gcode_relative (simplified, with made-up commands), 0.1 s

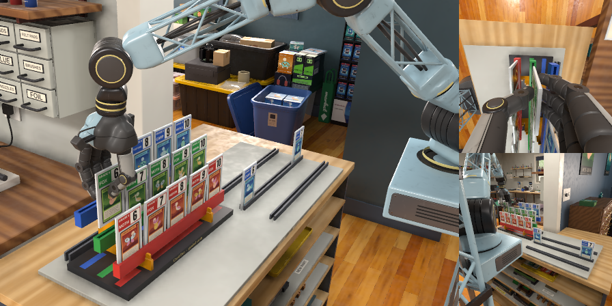R 714 523 246, 9 -2 -100, 99 -8 9, 0, tips 0 -12 175, 30 11 178, 0 11 178, -30 10 178. Base. Camera 92 1245 743, 39 -83 -40, -89 -45 5

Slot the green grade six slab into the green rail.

G91 G1 X0.3 Y0.2 Z-3.0
